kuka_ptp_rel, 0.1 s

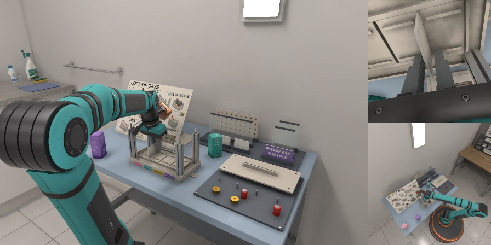R joints -14 -24 130 -6 63 26, 435 69 878, 21 -4 -98, 19 98 0, 16. Base. Camera -402 -427 1377, 85 37 -37, 40 -92 -1

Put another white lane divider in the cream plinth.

PTP_REL {A1 -0.03, A2 -0.11, A3 -0.14, A4 0.01, A5 0.25, A6 0.00}
